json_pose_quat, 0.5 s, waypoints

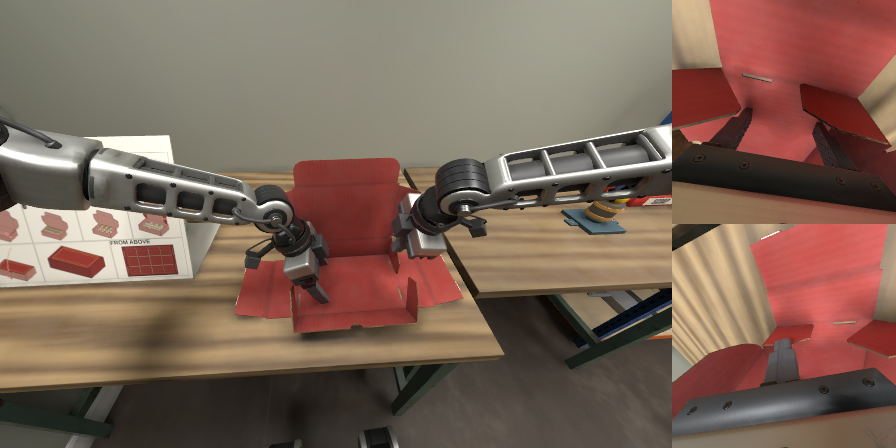R 433 -180 68, 35 13 -93, -94 6 -35, 0. L 406 -12 16, -1 -35 -94, 100 -5 0, 85. Base. Head -6 42. Camera 121 -9 428, 74 -8 -67, -11 -99 0
{"right": {"position": [0.433, -0.180, 0.068], "rotation": [0.175, -0.682, 0.706, -0.076], "gripper": 0.000}, "left": {"position": [0.406, -0.012, 0.016], "rotation": [0.123, 0.712, 0.680, -0.126], "gripper": 0.085}, "base": [0.000, 0.000, 0.000], "head": [-0.113, 0.732]}

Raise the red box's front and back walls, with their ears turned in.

{"right": {"position": [0.437, -0.182, 0.057], "rotation": [0.171, -0.681, 0.708, -0.077]}, "left": {"position": [0.405, -0.011, 0.008], "rotation": [0.120, 0.712, 0.680, -0.124]}, "head": [-0.112, 0.731]}
